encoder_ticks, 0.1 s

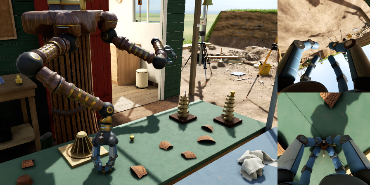R joints 77 89 -131 115 43 -67 -97, 512 -575 27, 15 -40 -90, -89 34 -30, 30, tips 0 -23 179, 24 0 179, 1 27 180, -27 -1 180. L joints 2 65 86 122 -27 -79 -133, 430 849 306, 38 66 -64, -92 34 -20, 48, tips 0 34 179, 34 0 179, 0 -34 179, -34 0 179. Torso joints 398. Base. Camera 1078 -1436 769, -38 87 -33, 92 40 0
2922,3060,554,3361,2540,1281,941,30,0,-23,179,24,0,179,1,27,180,-27,-1,180,2072,2783,3024,3433,1739,1145,538,48,0,34,179,34,0,179,0,-34,179,-34,0,179,398,0,0,2048

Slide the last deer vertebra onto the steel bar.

2922,3060,554,3361,2540,1281,941,26,0,-18,179,23,0,179,0,27,179,-27,0,179,2072,2783,3024,3434,1739,1145,538,49,0,34,179,34,0,179,0,-34,179,-33,0,179,398,0,0,2048
